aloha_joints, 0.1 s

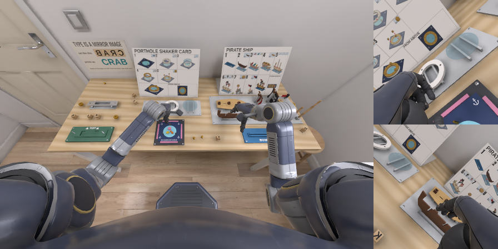R joints 69 26 -62 115 30 -88 -3, 452 -257 143, 0 0 -100, 98 18 0, 96, tips 15 -12 123, 21 106 124, 4 106 125, -13 107 122, -28 104 102. L joints 37 33 -70 92 11 -71 34, 530 109 55, -1 1 -100, -100 9 1, 16, tips 17 -25 106, 18 -69 108, 7 -43 74, -10 -40 66, -22 -39 59. Torso joints 580. Base. Head 0 58. Camera 102 0 667, 53 0 -85, 0 -100 0
[0.640, 0.572, -1.227, 1.603, 0.199, -1.241, 0.585, 0.17, 0.017, -0.025, 0.106, 0.018, -0.069, 0.108, 0.007, -0.043, 0.074, -0.010, -0.040, 0.066, -0.022, -0.039, 0.059, 1.207, 0.451, -1.086, 2.010, 0.518, -1.528, -0.045, 1.00, 0.015, -0.012, 0.123, 0.021, 0.106, 0.124, 0.004, 0.106, 0.125, -0.013, 0.107, 0.122, -0.028, 0.104, 0.102, 0.580, 0.000, 0.000, 0.000, -0.002, 1.013]

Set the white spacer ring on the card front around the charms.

[0.641, 0.720, -1.216, 1.455, 0.547, -1.074, 0.212, 0.17, 0.017, -0.025, 0.107, 0.018, -0.069, 0.108, 0.007, -0.043, 0.074, -0.010, -0.040, 0.066, -0.021, -0.039, 0.059, 1.207, 0.450, -1.087, 2.010, 0.518, -1.527, -0.046, 1.00, 0.015, -0.012, 0.123, 0.021, 0.106, 0.124, 0.004, 0.106, 0.125, -0.013, 0.107, 0.122, -0.028, 0.104, 0.102, 0.580, 0.000, 0.000, 0.000, -0.002, 1.013]
